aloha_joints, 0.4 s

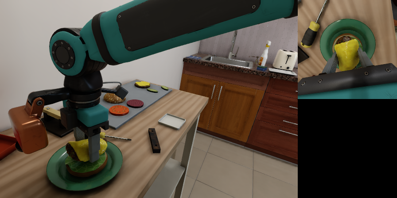R joints 2 -4 117 0 67 -68, 589 -20 47, 0 0 -100, -91 41 0, 53. Camera 361 264 331, 27 -88 -39, -94 -33 9
[0.038, -0.071, 2.040, 0.000, 1.171, -1.186, 0.48]

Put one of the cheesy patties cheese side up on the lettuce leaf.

[0.037, -0.067, 2.050, 0.000, 1.159, -1.185, 0.93]
